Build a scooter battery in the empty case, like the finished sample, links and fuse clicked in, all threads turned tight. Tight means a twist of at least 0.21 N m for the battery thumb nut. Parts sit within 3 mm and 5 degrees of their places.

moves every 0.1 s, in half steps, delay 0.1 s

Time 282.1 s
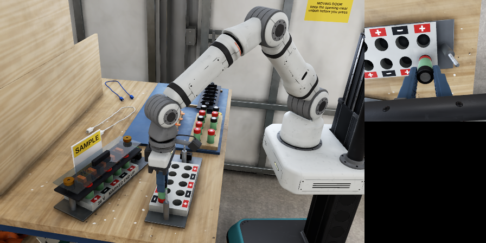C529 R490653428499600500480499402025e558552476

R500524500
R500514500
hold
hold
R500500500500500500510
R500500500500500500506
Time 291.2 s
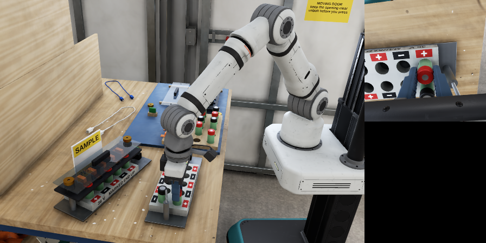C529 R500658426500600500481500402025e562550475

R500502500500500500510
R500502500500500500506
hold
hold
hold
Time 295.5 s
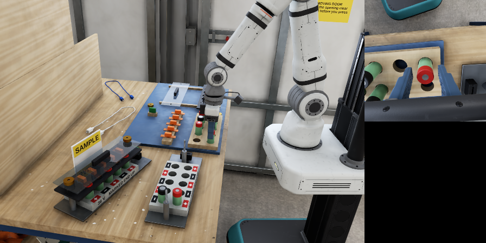C529 R529657510499600500482500402042e589527515

R500500500500500500460
hold
R500500500500500500468
hold
hold
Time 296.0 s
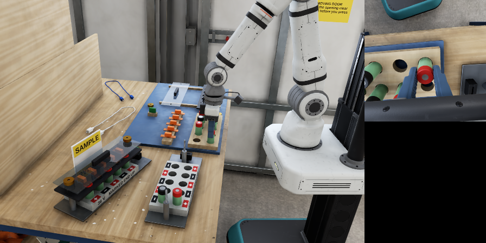C529 R529657510499600500482500402025e589527515

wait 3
R500478500
R499454496
R494434484
R483428467
R470444444
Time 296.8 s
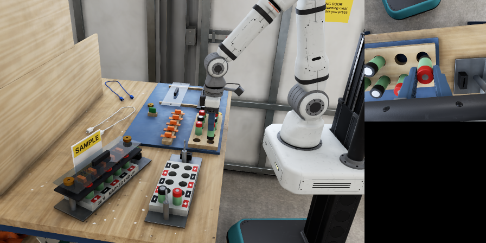C529 R528647507499600500482500402025e596525515

R459468423
R452492413
R450502410
R451506409499502501500
R451508406
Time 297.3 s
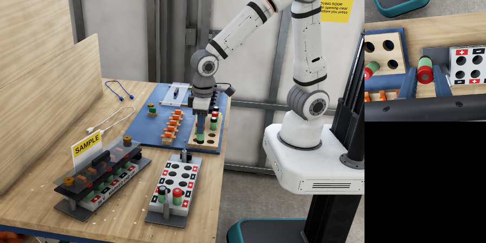C529 R517641486499600500482500402025e590527510

R453508408
R451508409
R451508409
R451508409
R451508409
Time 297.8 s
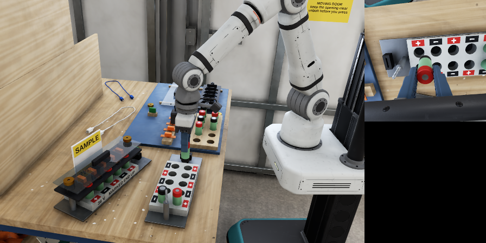C529 R504643461499600500481500402025e576533498

R452510410500502500500
R456516418
R462520429
R475524455
R487524477
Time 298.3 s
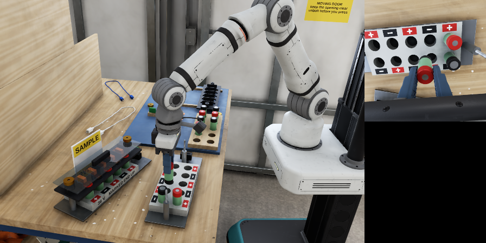C529 R493647440500600500480500402025e563544485

R496514493
R499504499
hold
hold
R501508501
R501516501
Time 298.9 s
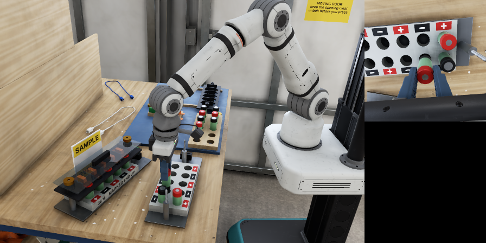C529 R491650438499600500481500402025e561547482

R500524500
R500526500
R500526500
R500522500
R500514500
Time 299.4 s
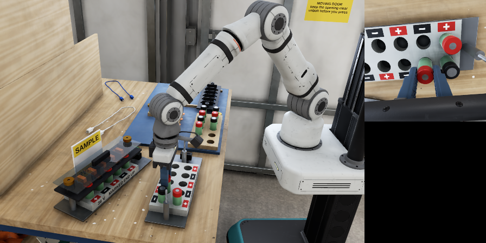C529 R492656438499600500481500402025e559549481

hold
hold
R500502500500500500510
R500502500500500500506
hold
hold
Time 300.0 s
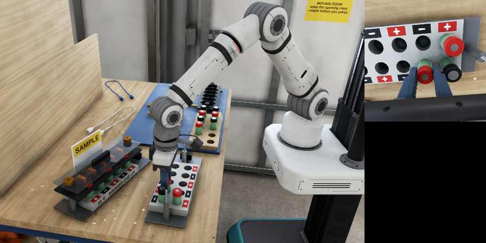C529 R491658438499600500481500402025e558549481

hold
hold
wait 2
R501474501
R503446506500500500511
R509424527
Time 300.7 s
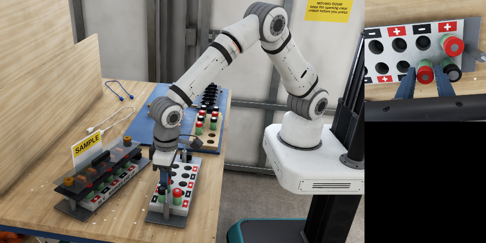C529 R491657438499600500481500402031e559549481

R515420552
R523440577
R529468596
R533488606
R533496609501498499500
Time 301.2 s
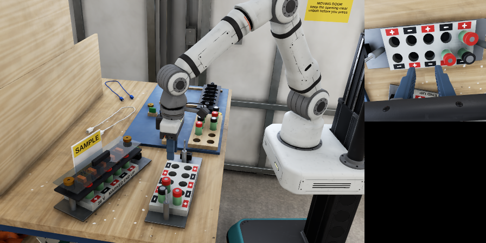C529 R496641454499600499481499402036e569538493

R533498609
R533498609
R534496607500500500500
R534496607
R533498609
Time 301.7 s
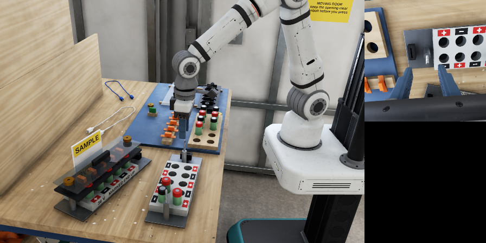C529 R505640483499600499481499402042e580530506

R533498609
R533498609
R533498609
R531498607501498499500
R531500607
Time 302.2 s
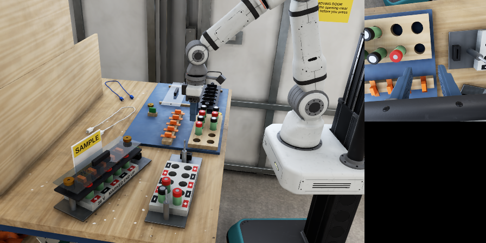C529 R514639512499600499481499402042e590526516

R529512599
R525524586
R513532556
R506532527
R501520507
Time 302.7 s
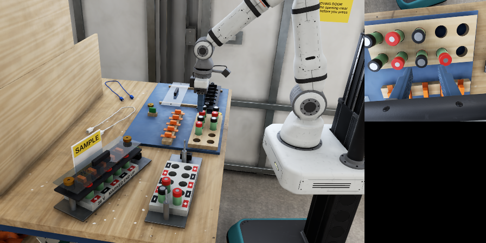C529 R521643536499600499482499402042e592526522

R500506503501500501500
R500500500
hold
R500502500
R500514500
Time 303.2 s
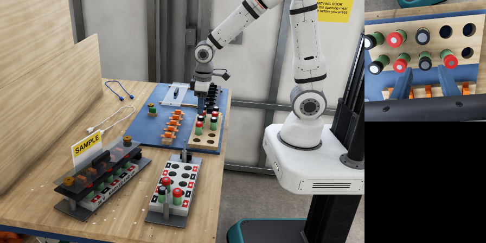C529 R521646537499600500482500402042e591526522

R500530500
R500540500
R500540500
R500532500
R500524500
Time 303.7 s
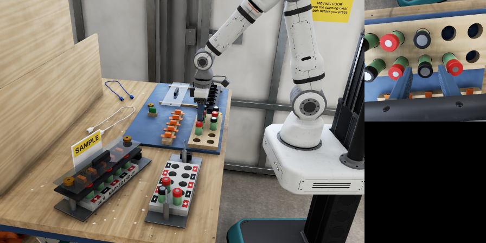C529 R521654537499600500482500402042e585528523

R500514500
hold
hold
R501498501500500500460
R501500501500500500460
R500500500500500500460
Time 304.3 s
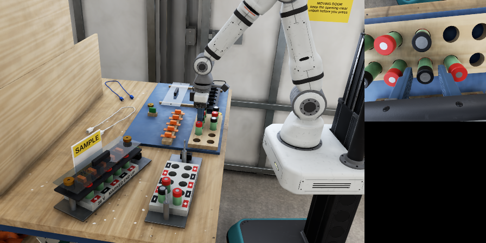C529 R521657537499600500482500402042e583529524

R500500500500500500461
hold
hold
hold
hold
R500474500
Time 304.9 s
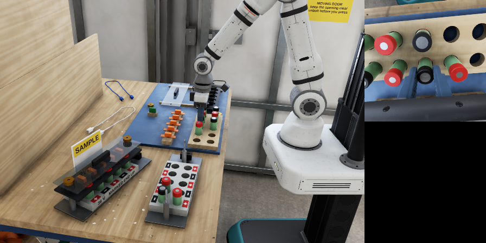C529 R521657537499600500482500402025e583529524

R500448497
R500424492
R496416481
R490420457
R486434432
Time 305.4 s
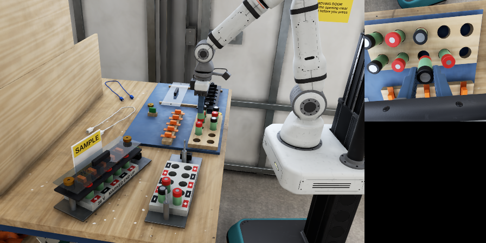C529 R521643535499600500482500402025e593526521

R482456410
R481476397
R480488390
R479490389
R477490390
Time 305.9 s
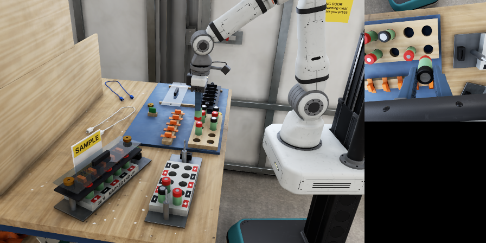C529 R516632511499600501482500402025e597525516

R479492389499502499500
R479492389
R477490390
R477490390
R479492389
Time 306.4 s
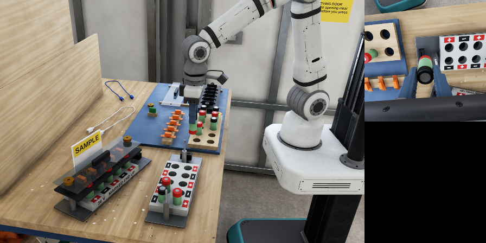C529 R511629481500600500481500402025e589527508

R479492389499502501500
R479492389
R479496389
R479506392
R481536409
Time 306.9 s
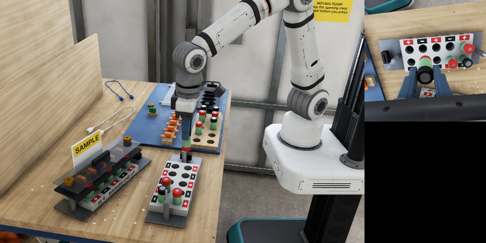C529 R505627451499600500481500402025e579532496

R484566430
R490586460
R498590486
R501572499
R500546500
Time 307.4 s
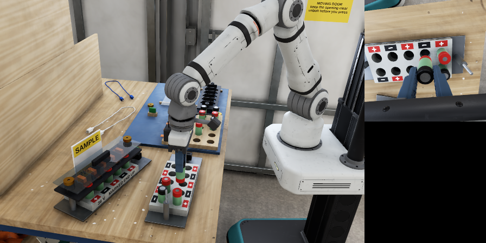C529 R502644436500600500481500402025e569541484

R501522501
hold
hold
hold
R499508501
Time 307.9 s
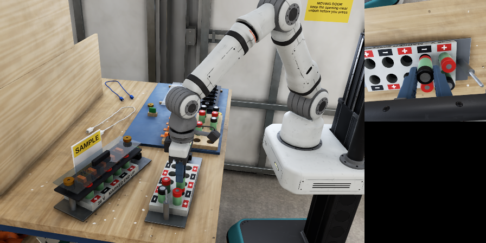C529 R502650436499600500481499402025e567542482

R499518501
R500524500
R501524499
R500526500
R500524500
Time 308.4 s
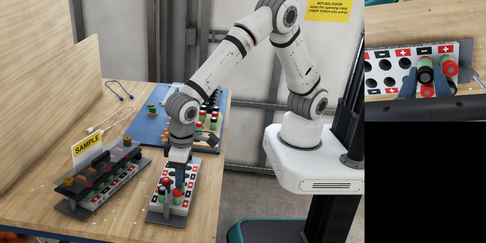C529 R502655436499600500481499402025e565544481

R501516501
hold
hold
R500500500
R500500500501500499510
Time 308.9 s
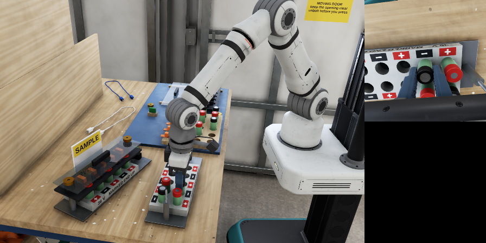C529 R502658436499600499481499402025e564545481

R500500500501500501506
hold
R500500500500500500500
hold
hold
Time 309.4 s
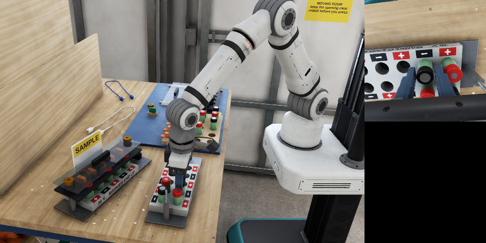C529 R502658436499600500481500402031e564545480

hold
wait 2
R501476501
R503448506500500500511
R509426524
R515422549
